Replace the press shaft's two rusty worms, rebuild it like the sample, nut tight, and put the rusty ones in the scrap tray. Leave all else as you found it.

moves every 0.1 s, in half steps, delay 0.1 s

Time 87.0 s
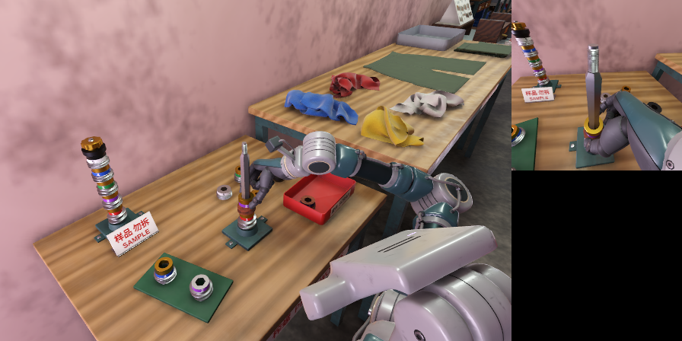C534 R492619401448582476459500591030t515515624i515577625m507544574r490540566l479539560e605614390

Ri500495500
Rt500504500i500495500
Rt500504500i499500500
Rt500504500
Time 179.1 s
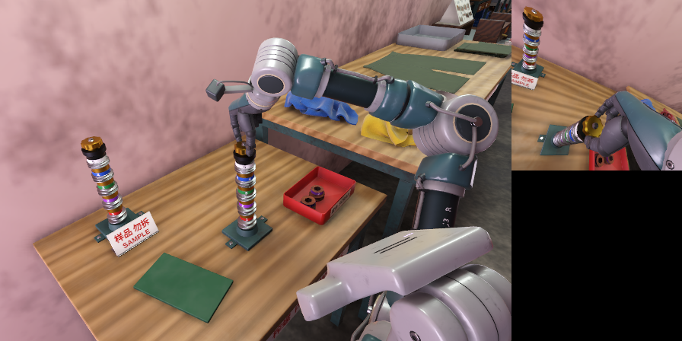C534 R491583401499600500451500587024t517519624i514570625m507545563r490543556l478541551e583558369

Rt503521495
hold
hold
R498498494500506500500e495504504
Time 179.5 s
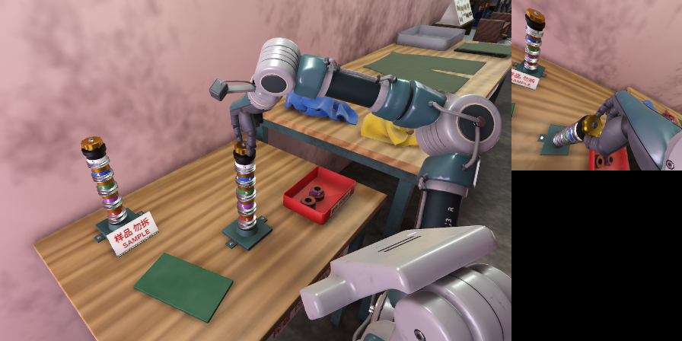C534 R491583401499600500451500587023t518519624i514570625m507545563r490543556l478541551e583558369

R498498494500514500500e490506508
R498498494502518499500t503521495e486504509
R498498494500520500500
R498498494500520500500e484498504
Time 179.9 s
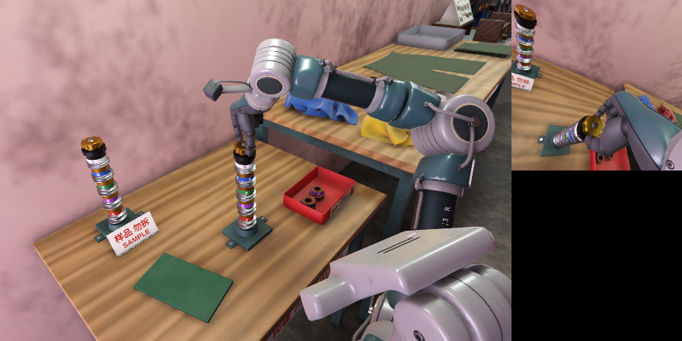C534 R491583401500600501458499591023t515519624i514570625m507545563r490543556l478541551e581558370

R499498496500522500500
R499498496500522500500e483500506
R500498496500522500500
R499498496500518500500e485500506
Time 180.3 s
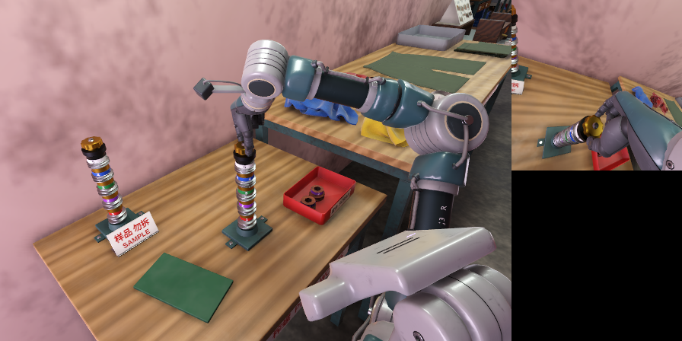C534 R490584401500600500471500596023t511519624i514570625m507545563r490543556l478541551e579557370

R499498496500514500500t511522495
R499498496500510500500
R500498494500508500500
R498498494500508500500e491502505
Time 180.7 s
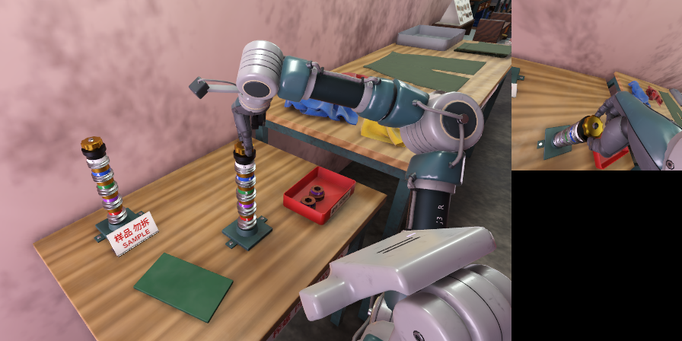C534 R491584401500600500478500598023t510519624i514570625m507545563r490543556l478541551e577557370

R498498494500510500500e491502505
Rt513522495i503478493e493502505
hold
hold
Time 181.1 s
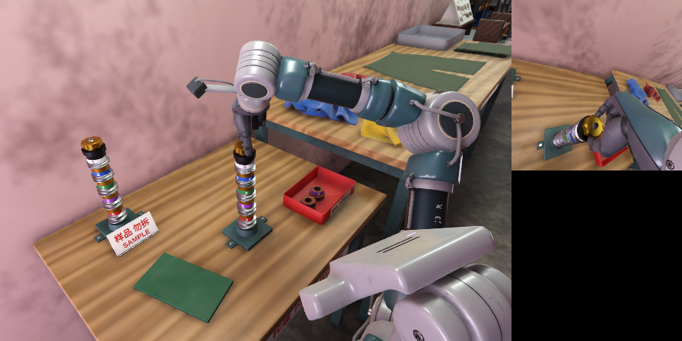C534 R491584401500600501482499598023t510519624i515570625m507545563r490543556l478541551e576557371

Rt510514498i502486497
R499500496t502503500i500497500
Rt500499500i500501500
R499500496t500499500i500501500
Rt501498500i500501500
R501494497t501498500i500501500
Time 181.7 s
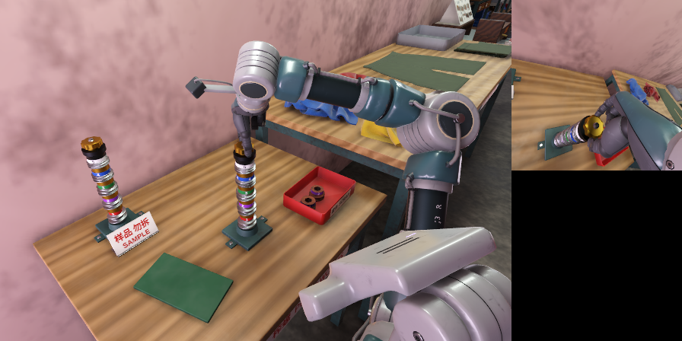C534 R490584400500600501482499598026t509517624i515573626m507545563r490543556l478541551e576557371

R501468497t502494500i500507500m500499503r500499502l500499502
R504440492t503489500i500514499m500499506r500497503l500499504
R520422473t504492501i500511500r500498506l500499503
R538422452t503496501m500500506r500499504l501499505
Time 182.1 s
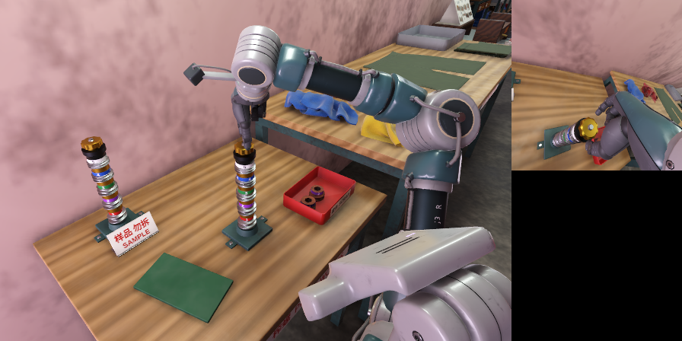C534 R491576400500600500483500599038t512510624i515583625m507544567r490541558l478540554e574555369

R556434432t502500500m500500505l501499504
R566450420m500500505r500500502l501499504
R570460414498500501500r500500502l500500502
R568462415t501500500r500500502l500500502
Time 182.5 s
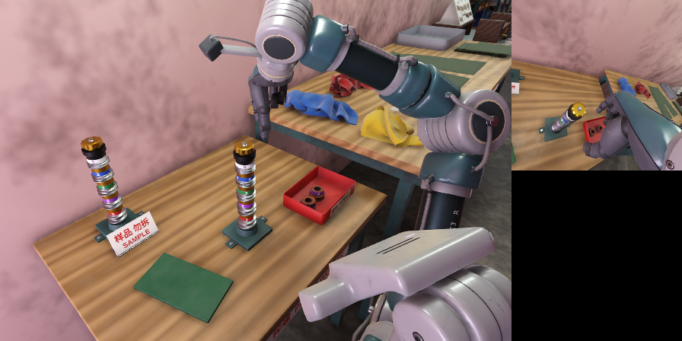C534 R502564386500600501483499598041t514508624i514586626m507544573r490541562l479539558e580552362

R557468430r500500502e535500479
R542476446r500500502
R521488471r500500502
hold
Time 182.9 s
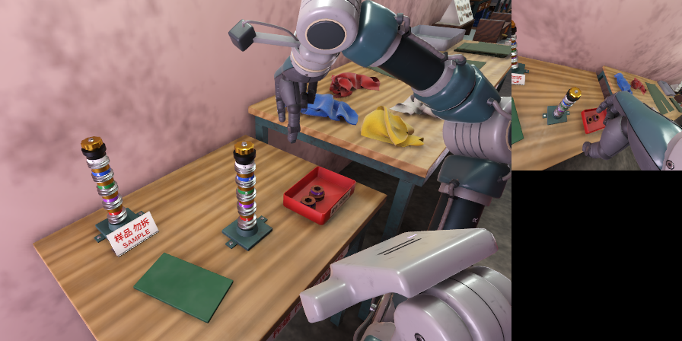C534 R512559374499600500483500599041t515508624i514586626m507544574r490541565l478539560e588552357

hold
R499500498
hold
hold
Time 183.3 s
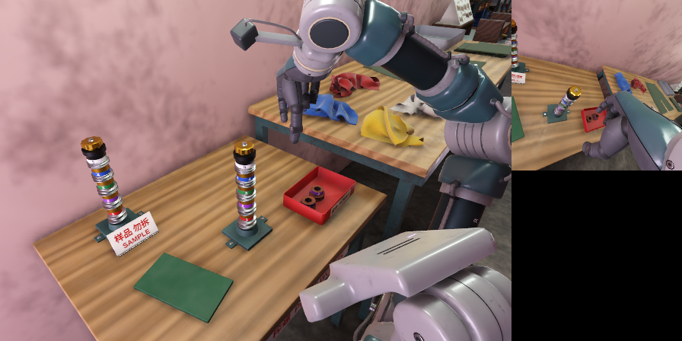C534 R513558373500600500483500599041t515508624i514586626m507544574r490541566l478539560e588552357

hold
hold
hold
hold
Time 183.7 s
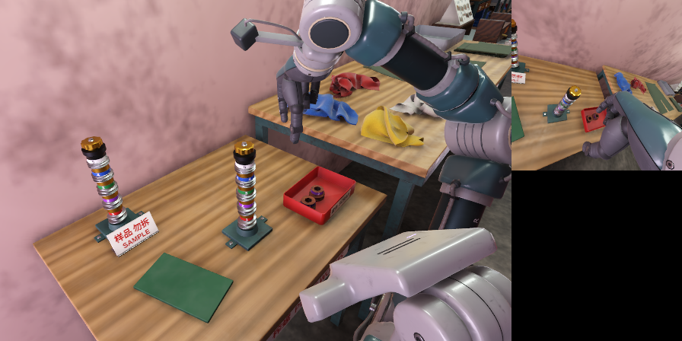C534 R513558373500600500483500599041t515508624i514586626m507544574r490541566l478539560e588552357

hold
hold
hold
hold
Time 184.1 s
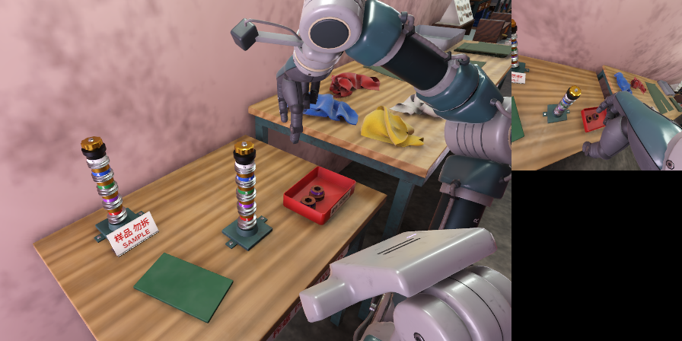C534 R513558373500600500483500599041t515508624i514586626m507544574r490541566l478539560e588552357

done
